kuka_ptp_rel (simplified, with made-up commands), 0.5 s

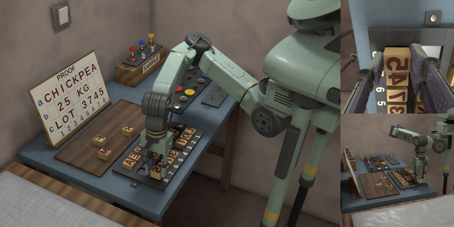R joints 7 109 -82 124 -70 86 12, 430 329 53, 0 0 -100, 97 26 0, 35. Torso joints 574. Base. Camera -145 913 852, 54 -61 -58, -74 -68 2

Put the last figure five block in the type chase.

PTP_REL {A1 0.00, A2 -0.38, A3 -0.78, A4 0.30, A5 -0.74, A6 -0.49, A7 0.09}
GRIP(28.5)
